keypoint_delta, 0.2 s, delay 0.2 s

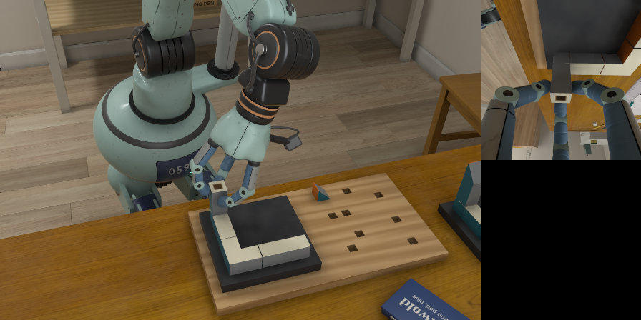R -38 550 602, -39 91 -10, -19 -19 -96, 24, tips 0 -22 147, 18 12 146, -13 8 144. Base. Camera 658, 0 63 78, 100 -1 0

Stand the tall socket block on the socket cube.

R501481501503503515497496483t500493500i507503500m490506501
